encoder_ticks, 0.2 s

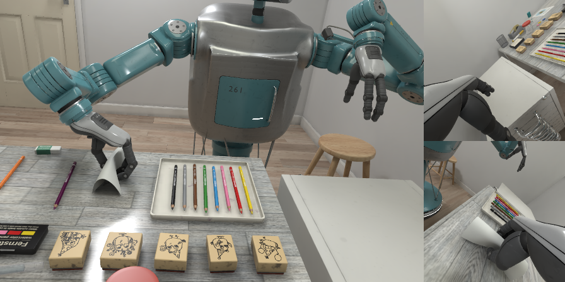R joints 73 47 -27 72 92 -99 -68, 599 -348 11, 0 2 -100, 15 99 2, 2, tips 17 42 119, 21 55 121, 4 63 122. L joints 96 45 -43 132 67 -116 67, 510 200 166, 0 0 -100, -100 0 0, 96, tips 15 12 123, 21 -106 124, 4 -106 125. Torso joints 91. Camera 1203 -201 380, -90 9 -42, 5 99 9
2875,2587,1745,2872,3091,927,1278,2,17,42,119,21,55,121,4,63,122,3146,2561,1561,3551,2808,734,2810,96,15,12,123,21,-106,124,4,-106,125,91

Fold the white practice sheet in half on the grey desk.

2873,2585,1743,2869,3089,928,1276,0,18,54,115,20,43,118,4,58,122,3146,2560,1560,3550,2807,734,2809,96,15,12,123,21,-106,124,4,-106,125,91
